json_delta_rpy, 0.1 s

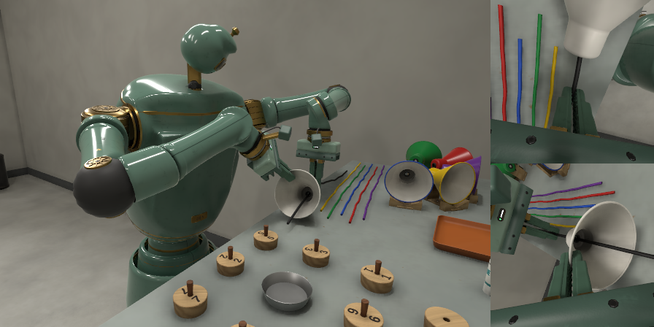R 438 87 108, 17 76 -63, 67 -56 -50, 4. L 437 211 59, 2 -6 -100, -96 -27 -1, 5. Camera 903 -511 331, -70 67 -25, 69 72 1

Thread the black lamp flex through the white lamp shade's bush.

{"right": {"position": {"x": -0.2, "y": 2.5, "z": -3.9}, "rotation": {"roll": -2.3, "pitch": -0.5, "yaw": 0.0}, "grip": 0.00}, "left": {"position": {"x": 0.1, "y": -0.3, "z": -6.2}, "rotation": {"roll": 1.1, "pitch": 0.2, "yaw": 0.1}, "grip": 0.00}}
